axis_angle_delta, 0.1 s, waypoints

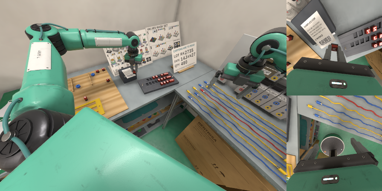R 560 -142 232, 0 0 -100, 0 -100 0, 110. L 601 385 127, -1 0 -100, 29 -96 0, 19. Base. Head 29 51. Camera 122 39 562, 55 31 -78, 49 -87 0

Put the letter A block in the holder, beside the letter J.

right position: 0.0 -0.1 0.0; rotation: 0.88 -0.46 -0.10 0.1
left position: 1.6 -3.1 0.0; rotation: -0.03 -0.01 -1.00 11.7; gripper: 0.0
base: 0.0 0.0 0.0
